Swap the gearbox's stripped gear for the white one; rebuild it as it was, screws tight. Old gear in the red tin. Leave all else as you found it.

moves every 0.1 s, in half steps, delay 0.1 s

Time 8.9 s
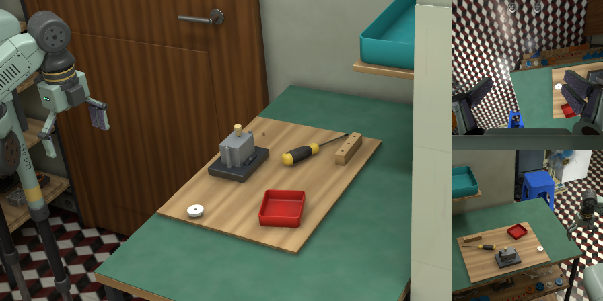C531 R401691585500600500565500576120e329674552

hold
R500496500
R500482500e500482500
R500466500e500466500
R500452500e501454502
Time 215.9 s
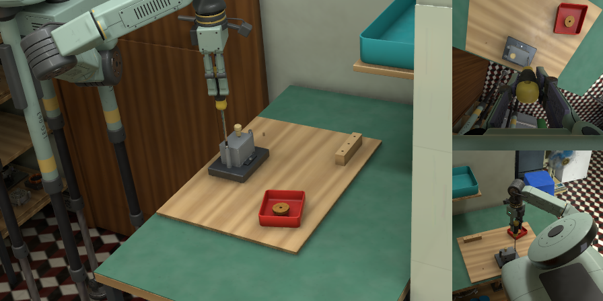C531 R475688629500600500474500403031e390652611

R500506496500622500500e498506497
R496506497499622498500e495504498
R496506497499622498500e492498502
R498506497500624500500e496500500
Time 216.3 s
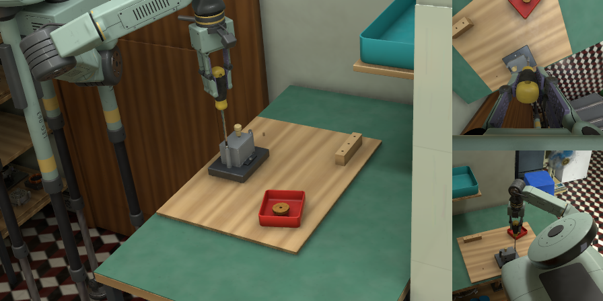C531 R475688628501600500409501458031e390652611

R497506499500624500500e500500500
R497506499500620500500e497496502
R497506499500614500500e500500500
R501506497501574502500
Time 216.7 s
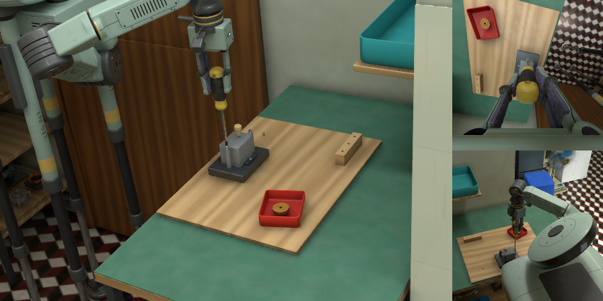C531 R474688628501600500410501543031e389651611

hold
hold
R499506503497500499500
hold
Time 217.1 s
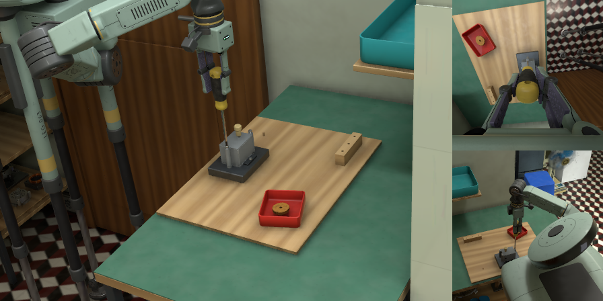C531 R474688628500600501422500562031e389651611

hold
R499498498
R500490500
R500486500
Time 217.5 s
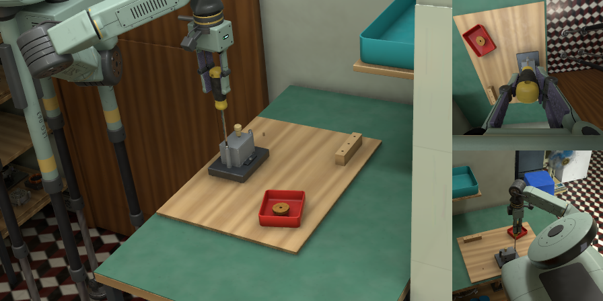C531 R474688628500600500422500562031e388651612

R499490498500492500500e509506495
R502496499500450500500
R503500498500404500500
R503500498500380500500
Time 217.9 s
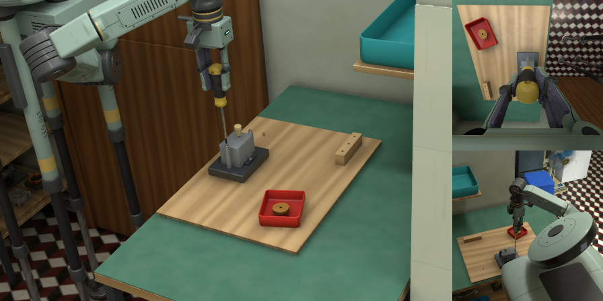C531 R474686628501600500410501543031e390652610

R505500502499376503500e522530486
R502500503498376501500e509504500
R502500503498376501500e503500501
R501500502500378500500e501504497
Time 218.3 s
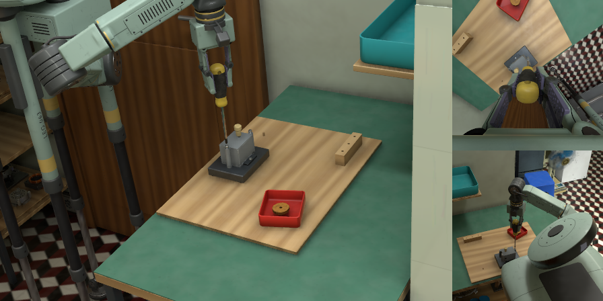C531 R475686628500600500410500456031e394659607

R501500502500376500500e500498500
R499500503500376500500e498498501
R499500503500376500500e502504499
R499500503500374500500e500500500
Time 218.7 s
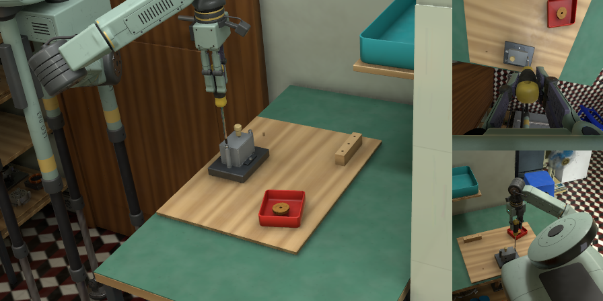C531 R475686629500600500477500403031e394659607

R498500501500374500500e498496501
R496498500500378500500e502502499
R497500502500376500500e502504499
R498500501500376500500e501498502
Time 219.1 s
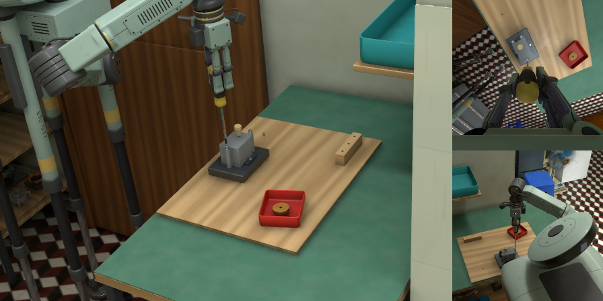C531 R475686629500600500561500421031e394659607

R497498499500374500500e498498501
R497498499500374500500e502502499
R499500498500374500500e500500500
R501500502498374501500e500498500
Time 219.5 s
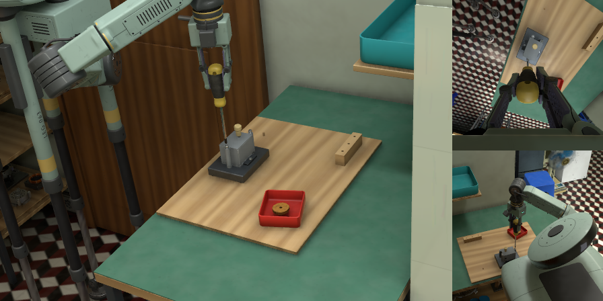C531 R474686629500600500600500499031e394660607

R500500500498376501500e502502499
R498500497500378500500e497502499
R498500497500382500500e497504499
R499498498500426500500e500500500
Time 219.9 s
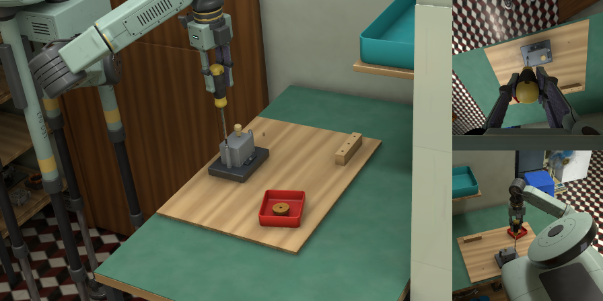C531 R474686629500600500564500577031e394660607

R500500500500470500500
R500500500
hold
hold
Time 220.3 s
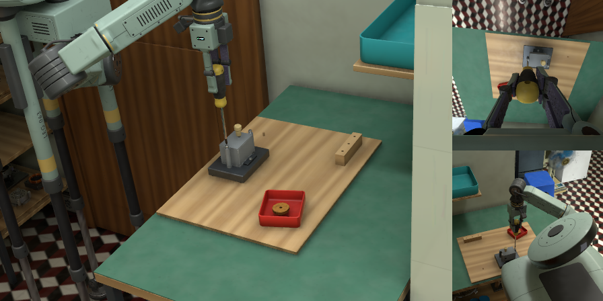C531 R474686629500600500544500590031e394660606

R498502501
R499506503
R499508503
R501508502500508500500
R501508502500550500500
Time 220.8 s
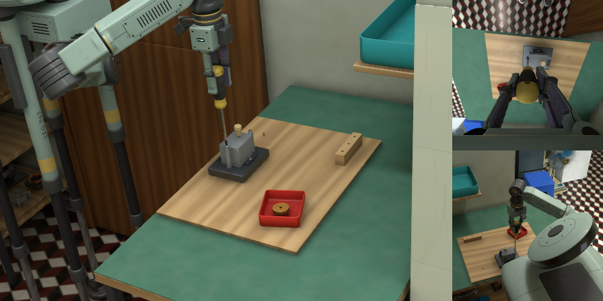C531 R474687629500600500545500589031e394661606

R499506503500594500500e478456522
R500506504500618500500
R502506503500622500500e482460521
R503506498503626501500e496484509
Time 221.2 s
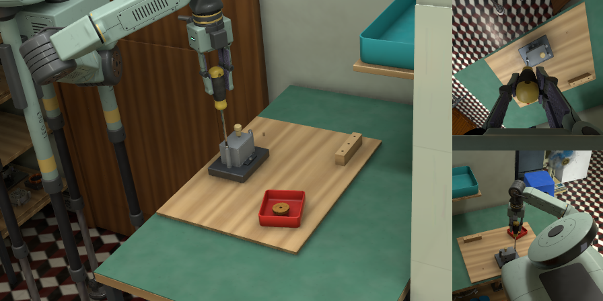C531 R474688630501600499591500542031e390654610

R503506498503624501500e502502499
R503506501500622500500e503504498
R501506502500624500500e503504498
R503506501500626500500e506510494
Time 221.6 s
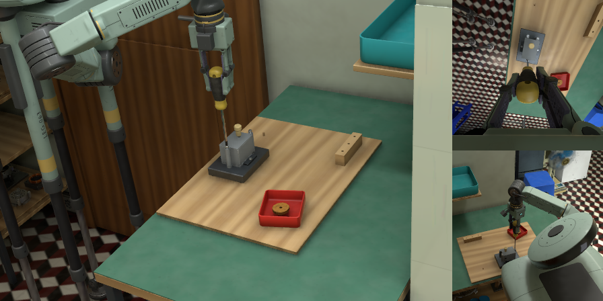C531 R475688630500600500590499456031e389651611

R503506496503622501500e503504498
R503506496503624501500e500498500
R502506499500624500500e501502497
R500506500500626500500e503510494
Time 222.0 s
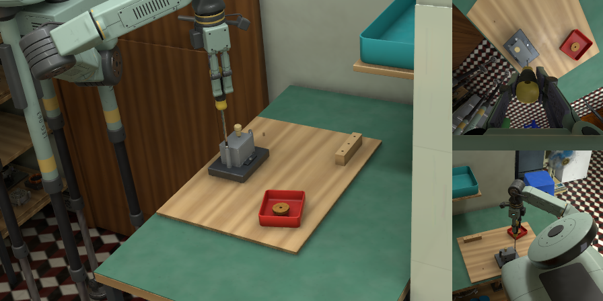C531 R475688629500600500522500402031e390651611

R502506495503624501500e501506497
R502506495503624501500e498500501
R499506498500624500500e499502498
R497506499500624500500e496504497
